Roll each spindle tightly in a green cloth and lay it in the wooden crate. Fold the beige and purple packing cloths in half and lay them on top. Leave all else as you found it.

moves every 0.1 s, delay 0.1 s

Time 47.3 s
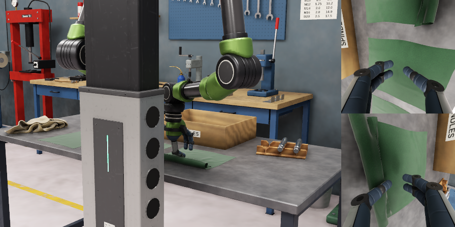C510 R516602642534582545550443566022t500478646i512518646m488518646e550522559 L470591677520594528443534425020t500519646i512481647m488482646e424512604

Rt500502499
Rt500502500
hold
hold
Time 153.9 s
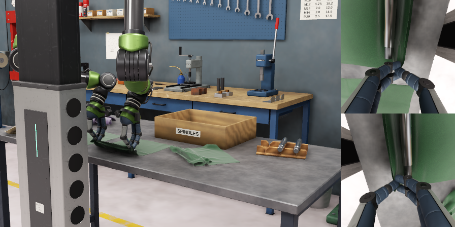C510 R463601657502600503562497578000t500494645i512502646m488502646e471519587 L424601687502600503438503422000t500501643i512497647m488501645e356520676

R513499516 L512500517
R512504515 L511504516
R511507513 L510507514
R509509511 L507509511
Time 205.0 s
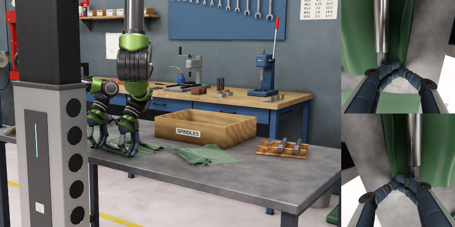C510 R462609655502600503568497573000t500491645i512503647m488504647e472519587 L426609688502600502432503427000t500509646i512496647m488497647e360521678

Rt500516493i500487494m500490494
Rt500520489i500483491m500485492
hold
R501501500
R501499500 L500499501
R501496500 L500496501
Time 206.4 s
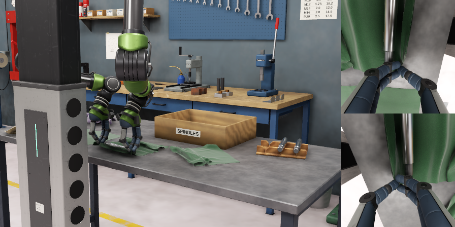C510 R463604656502600503568497573000t500493645i512503647m488504646e471519586 L427604690502600502432503427000t500508645i512496647m488497647e360521677

hold
R502498502501501499500 L501498502501500499500
R505496504 L502495505502500498500
R507495507502501498500 L505494507
R508495508502500498500 L506495507502500498500
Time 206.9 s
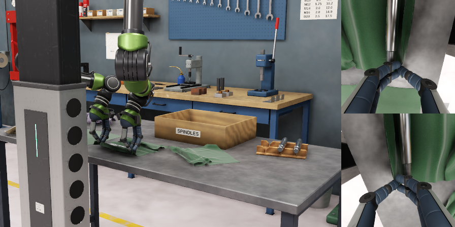C510 R464604657502600503569496573000t500493645i512503647m488504646e471519586 L428604691503600503432504427000t500508645i512496647m488497647e360521677

R506497506 L505498505
L502499503
hold
L500500500501500500500
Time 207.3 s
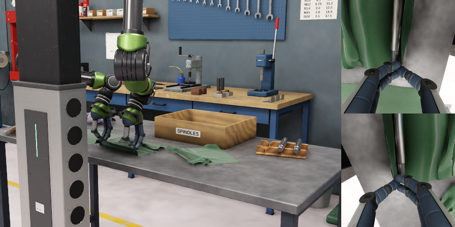C510 R466602659504600505568494573000t500493645i512503647m488504646e470519587 L430603693504600505432506427000t500508645i512496647m488497647e361521677

L499500500
hold
R501500501t500516491i500486493m500488494 L501500502t500482490i500513492m500514492
R504501504501500499500t500505496i500498497m500499497 L504501505t500493495i500502496m500502496
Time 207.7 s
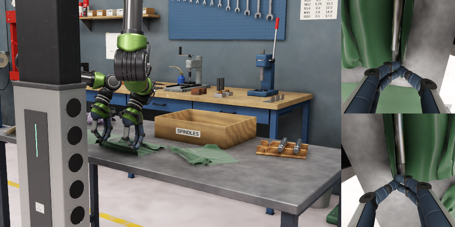C510 R466602659504600505568494573000t500493645i512503647m488504646e470519587 L430603693504600505432507427000t500508645i512496647m488497647e361521677

R507501507t500493500i500510500m500510500 L507501508501500499500t500506499i500490499m500490499
R509502509t500488501i500515500m500514501 L508502509t500512501i500486500m500486500
R510503510501500499500t500487502i500516501m500515502 L509503510t500514502i500486501m500485501
R510503511t500492501i500509501m500509501 L510503510t500508501i500491501m500491501
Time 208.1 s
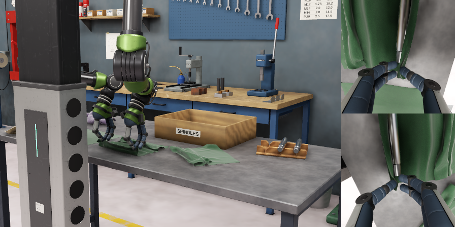C510 R467603661505600506568493573004t500488644i512509646m488510646e469520589 L431603695505600506432508427004t500512644i512490645m488490646e363522677

R510504511t500497500m500503500 L511504511i500497500
R510505511 L511505511
R510505511t500501500 L510505511i500501500
R510505510 L510505511
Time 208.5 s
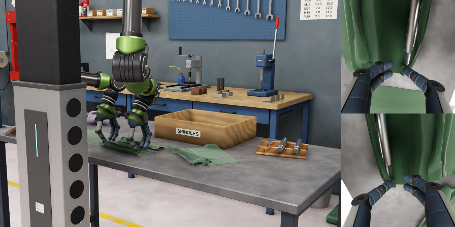C510 R471604665505600506568492572021t500480645i512519647m488518647e468521592 L435605699505600506432508427021t500520645i512482646m488482647e367523678

R510504510 L510504511
R510503511 L510503510
R510501510 L510500510501500499500
R509498510501500499500 L509498509502500498500
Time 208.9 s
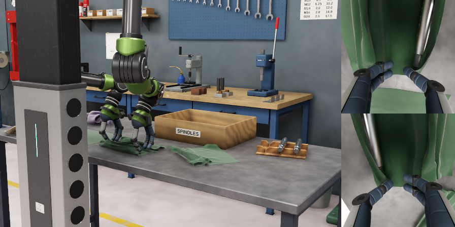C510 R475606668505600506568492573020t500481645i512519647m488518647e468522597 L439606703505600506432508427020t500520645i512482646m488482647e371524679

R508494508502500498500 L507494508503500498500
R505489505504500496500 L505489506503500497500
R503488503 L503488503503500497500
R501491501
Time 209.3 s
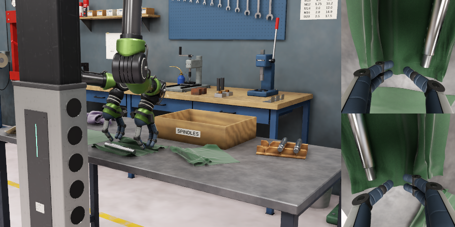C510 R477604671508599509568488572020t500481645i512519647m488518647e468522598 L441604705508599509432512427020t500520645i512482646m488482647e373524680

hold
hold
hold
hold
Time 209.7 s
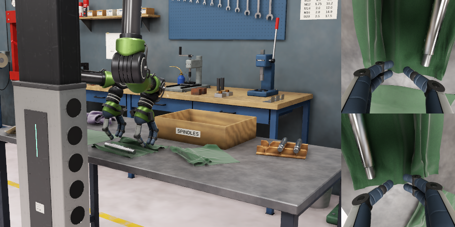C510 R478602671509599510568487572020t500481645i512519647m488518647e468522597 L441602706509599510432514428020t500520645i512482646m488482647e372524679

hold
R501499496t500495500i500504500m500505500 L500499496t500508500i500492500m500492500
R504497491501500499500 L501498492
R508496485m500504500 L503496486501500499500t500506500
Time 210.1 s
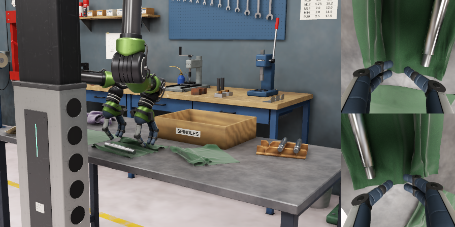C510 R478602671509599510568487572024t500479645i512520647m488520647e468522597 L441602705509599510432514428027t500523645i512479646m488479647e372524679

R511494480t500498500 L504495481
R513494476501500499500 L504495476m500499500
R514493474501499499500 L505496472
R515494474 L507498469
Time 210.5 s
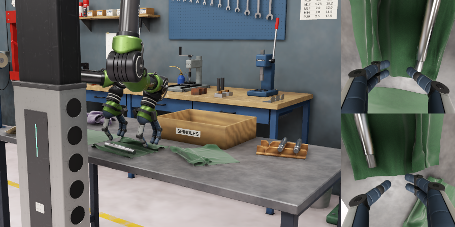C510 R482600665510599511568485572029t500476645i512522647m488523647e465521592 L443601699510599511433515428035t500527645i512474646m488474647e370523680

R514494475500498500500 L508499468499500501500
R514495477499498500500 L508500467498500502500
R514495477 L509501467497500502500
R514495477499498500500 L509504467497500502500
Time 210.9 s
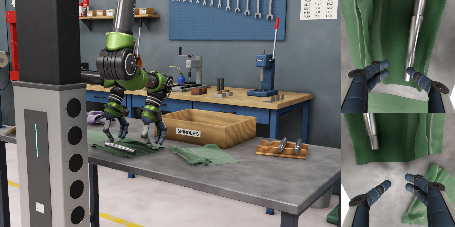C510 R486599657509599512566485573029t500476645i512522647m488523647e459519588 L445601689509599510432513428035t500527645i512474646m488474647e369523682

R513495478499498500500 L509508469496500503500
R509495481499498500500 L507514476495500504500
R506496486499498500500 L506519484495500504500
L503520492495500504500
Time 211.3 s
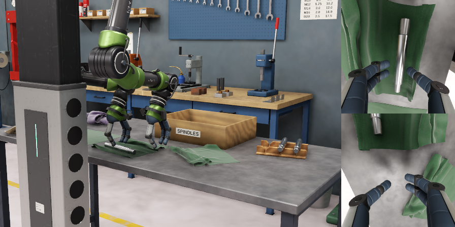C510 R490597650509599511565486575029t500476645i512522647m488523647e453517587 L448604679505600506432508427035t500527645i512474646m488474647e374524684

L502517497
R500499499 L501511499
hold
L500501500499500500500
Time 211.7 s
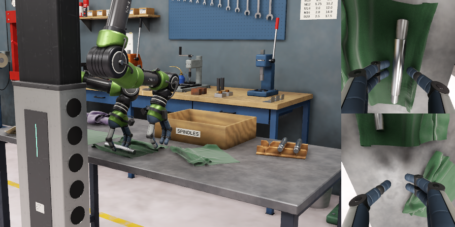C510 R491597649509599511564486575029t500476645i512522647m488523647e451517587 L449609678502600503432503427035t500527645i512474646m488474647e378524684

L499501500
Lt500501501
hold
Lt500496500i500504500m500505500
hold
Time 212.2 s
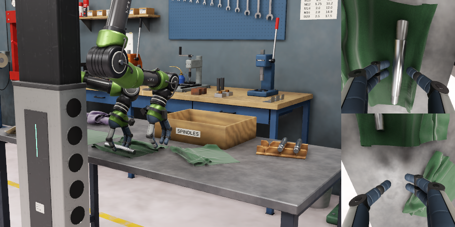C510 R491597649509599510564486575029t500476645i512522647m488523647e451517587 L449609678502600502432503427035t500526645i512474646m488474647e379524684

L499500500t500495500i500504500m500505500
Lt500496500i500504500m500505500
Lt500496500i500504500m500505500
Lt500496500i500504500m500505500
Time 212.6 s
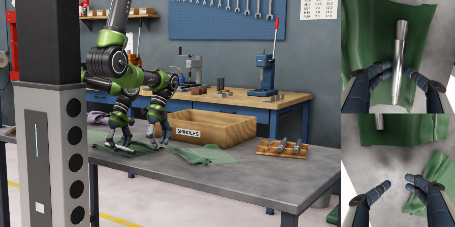C510 R491597649509599510564486575029t500476645i512522647m488523647e451517587 L449609678502600502432503427024t500521645i512479646m488479647e379524684

Lt500496500i500499500m500499500
Lt500500501i500501500m500501499
Lt500492497i500507498m500508497
Lt500485493i500514495m500515495
